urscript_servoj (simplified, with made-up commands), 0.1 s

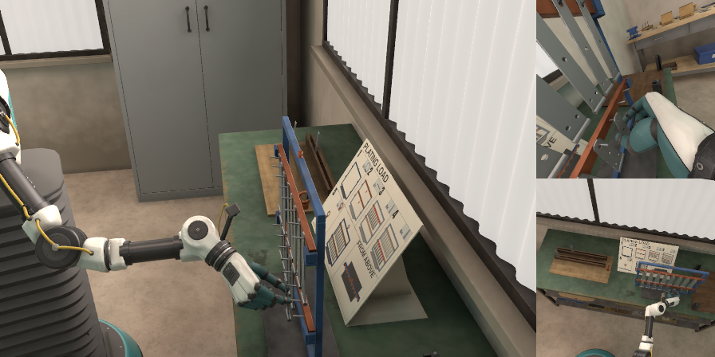R joints 24 39 66 -19 -50 133, 555 -676 911, 80 -25 -54, -29 -96 1, 10, tips 15 28 124, 15 63 126, 7 44 68, -10 41 60, -21 40 55. Torso joints 315. Base. Camera 213 -1472 1681, 32 81 -49, 92 -38 -3
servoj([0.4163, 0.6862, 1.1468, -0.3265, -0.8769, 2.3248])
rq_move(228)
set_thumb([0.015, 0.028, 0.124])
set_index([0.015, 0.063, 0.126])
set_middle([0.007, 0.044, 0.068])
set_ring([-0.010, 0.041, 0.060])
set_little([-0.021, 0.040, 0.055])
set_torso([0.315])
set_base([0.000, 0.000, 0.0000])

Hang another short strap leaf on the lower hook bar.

servoj([0.4556, 0.6672, 1.0937, -0.3577, -0.8518, 2.3178])
rq_move(255)
set_thumb([0.016, 0.034, 0.123])
set_index([0.016, 0.057, 0.124])
set_middle([0.006, 0.044, 0.068])
set_ring([-0.010, 0.041, 0.061])
